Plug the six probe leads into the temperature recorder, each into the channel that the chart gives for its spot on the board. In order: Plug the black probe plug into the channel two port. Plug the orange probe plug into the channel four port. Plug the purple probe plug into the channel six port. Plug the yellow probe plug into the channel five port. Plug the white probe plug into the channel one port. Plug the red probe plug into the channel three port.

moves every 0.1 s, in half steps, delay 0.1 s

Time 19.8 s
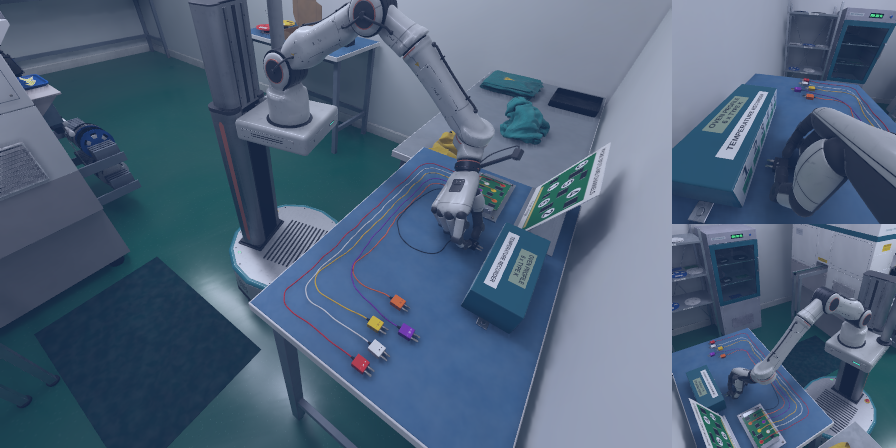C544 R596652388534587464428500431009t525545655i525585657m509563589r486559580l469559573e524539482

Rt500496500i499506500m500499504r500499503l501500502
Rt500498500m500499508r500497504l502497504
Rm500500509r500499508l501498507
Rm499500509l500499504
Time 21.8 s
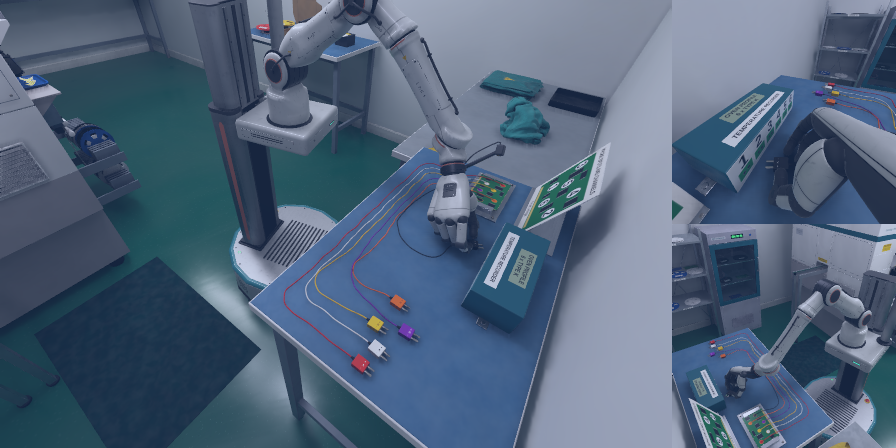C544 R597652388546585474451500413014t525541655i524592657m509561605r486557594l470555585e517533482

R496498499500470500500
R498498500500474498500
R496498499500480498500
R498498500500490500500
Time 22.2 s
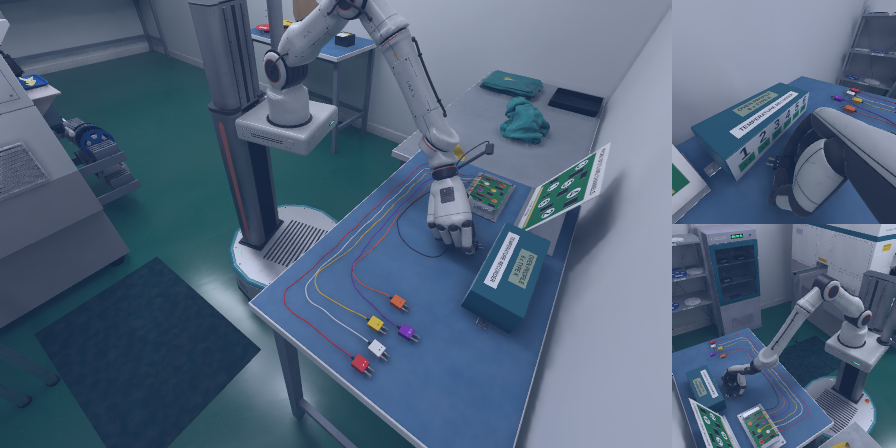C544 R597652388551585484470500405014t525541655i524592657m509561605r486557594l470555585e513530479

R498498502
R500498502
Rt500503500i501496500
Rt500505500i501494500
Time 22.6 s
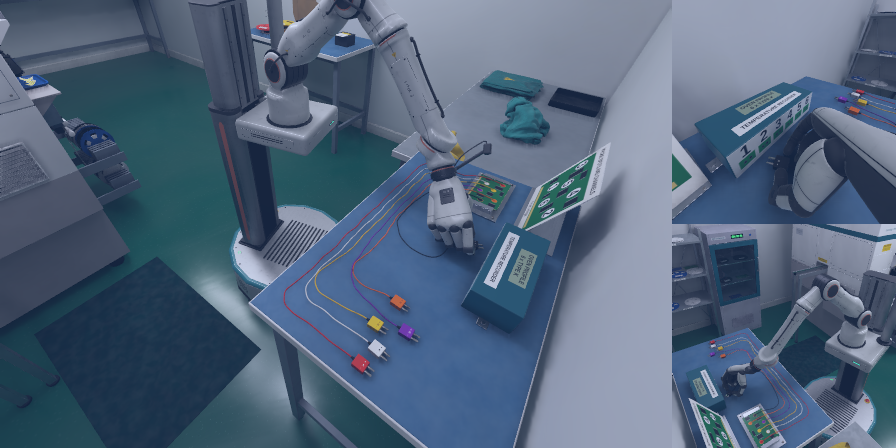C544 R597652388551585485473500404014t525541655i524592657m509561605r486557594l470555585e512529479

hold
Ri500494500
Rt500502500i500494500
Ri501494500
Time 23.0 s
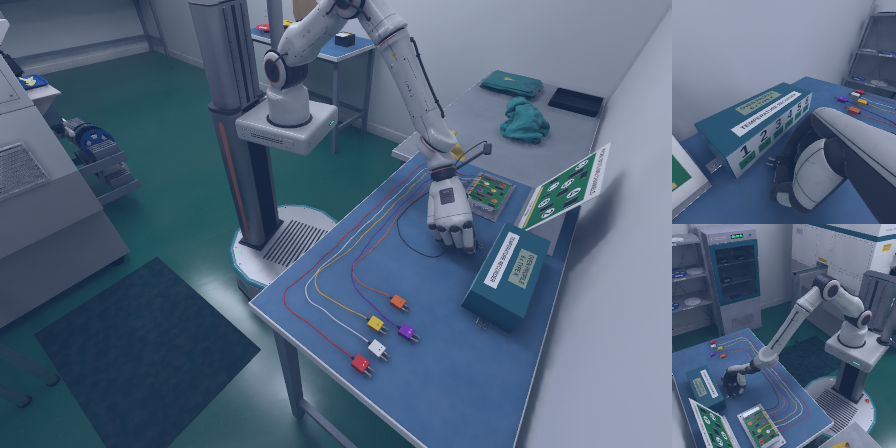C544 R597652388551585485472500404007t525546655i525586658m509561605r486557594l470555585e512529479

Rt500500499i501497498m500501500r500500499l500500499
Rt500504497i501495496m500500496r500500496l500501497
Rt501507496i501494495m500500495l501500496
Rr500500496l501501496
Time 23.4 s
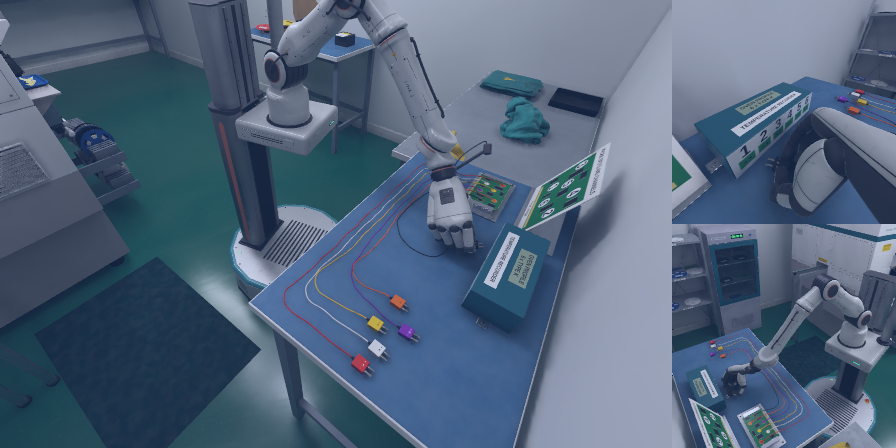C544 R597652388551585485472500404008t524544655i526584657m509562604r486557593l470555583e512529479

Rt501509497i501492497m500500495r500500496l501501496
Rm500500496r500500496
Rm500500496r500501496l500501497
Rm500500496r500501496l500501497
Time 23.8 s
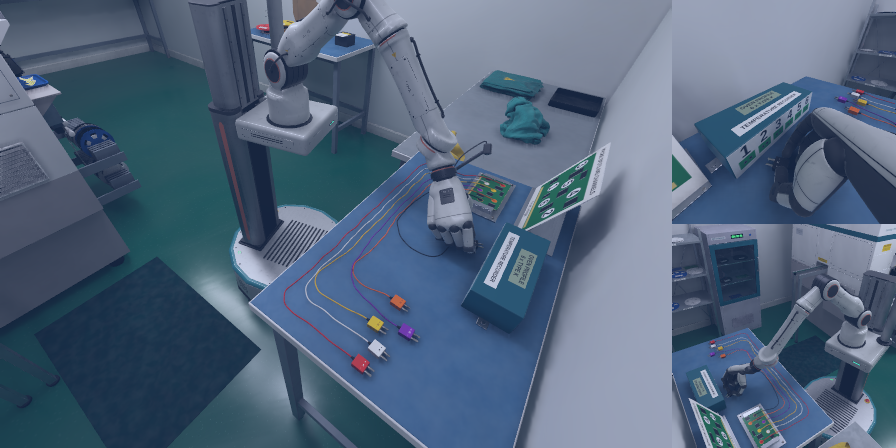C544 R597652388551585485472500404007t525545655i525585657m509561597r486557587l470557578e512529479

R498494502500504500500
R495490503500512498500m500500496r499501496l500501497
R494482507498522498500m500501496l500501497
R492478509498530500500
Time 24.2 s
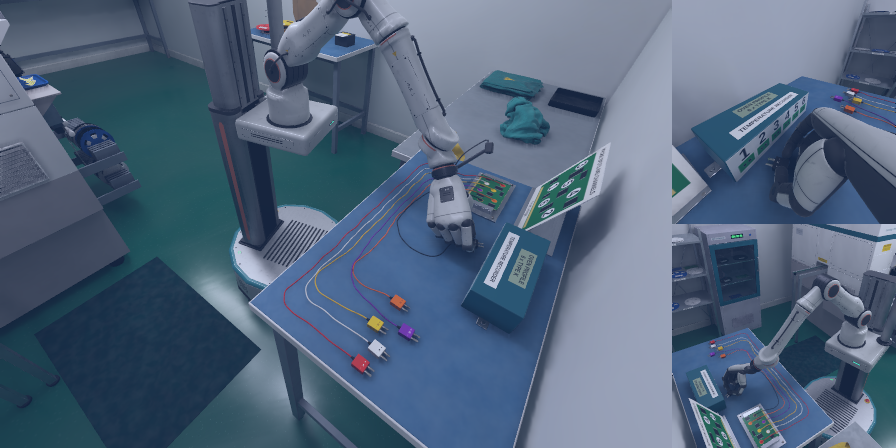C544 R596651388551584482466500406007t525545655i525585657m509562592r486558582l470558574e512529480

R494478507498532500500m500502498r500502498l500501498
R498484502500534500500
R504492499500528500500
R507498497500520500500m500501499r499502499
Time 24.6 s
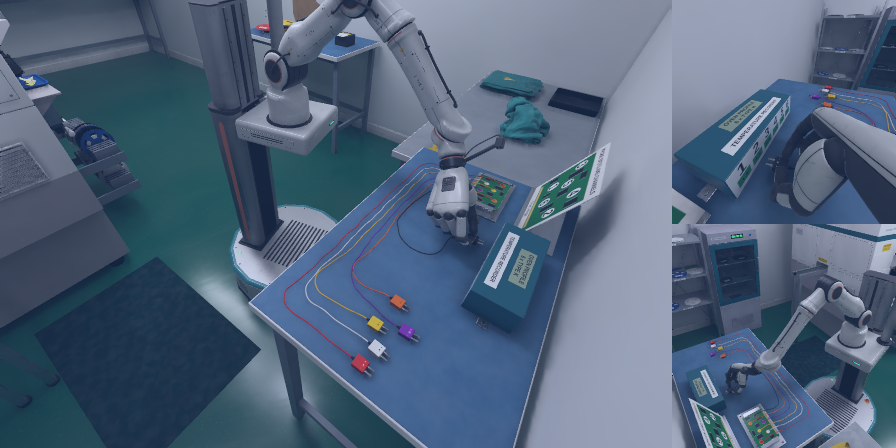C544 R595647388546584470445500417008t525545655i525585657m509564590r486560580l469559572e515529483

R502500498500512500500
hold
hold
R507498495500498500500
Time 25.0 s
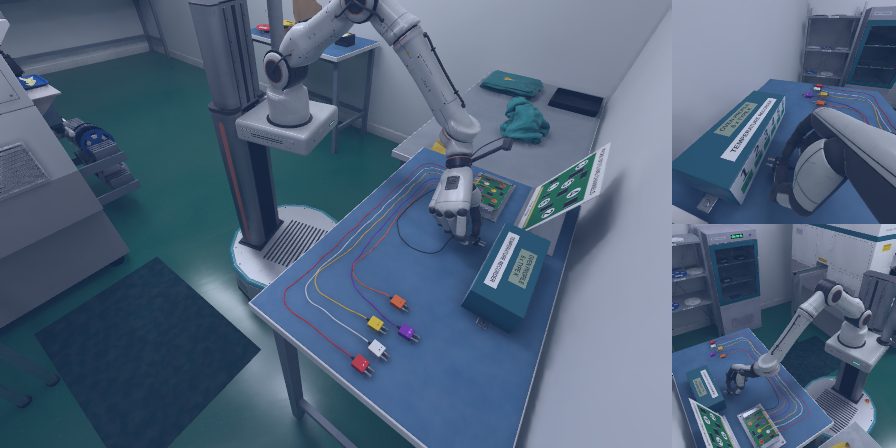C544 R596647388543584467439500421009t525545655i525585657m509564589r485561579l469559572e518532483

R515498489
R515498489
R510496492
R508496493
